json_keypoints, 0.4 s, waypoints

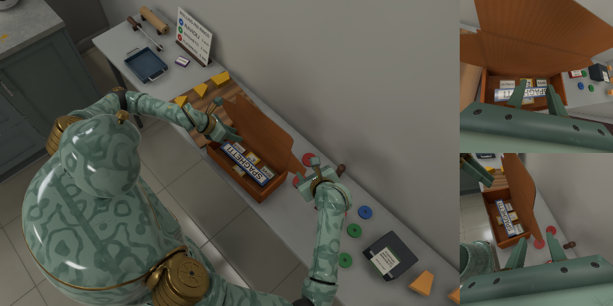R 541 -194 268, 38 61 -69, 93 -22 31, 40. L 486 78 205, 61 -38 -69, -23 -93 29, 40. Base. Camera 76 -379 1227, 30 36 -88, 76 -65 -1
{"right": {"points": [495.7, -267.4, 350.7, 513.3, -187.0, 258.3, 568.8, -200.4, 276.7]}, "left": {"points": [412.7, 123.3, 288.6, 479.4, 50.7, 214.1, 493.4, 105.9, 196.6]}, "base": [0.0, 0.0, 0.000]}

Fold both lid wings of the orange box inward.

{"right": {"points": [495.4, -266.7, 350.9, 513.1, -186.3, 258.6, 568.6, -199.8, 277.1]}, "left": {"points": [412.5, 124.1, 288.6, 479.3, 51.4, 214.1, 493.3, 106.7, 196.6]}, "base": [10.9, -57.7, 0.158]}
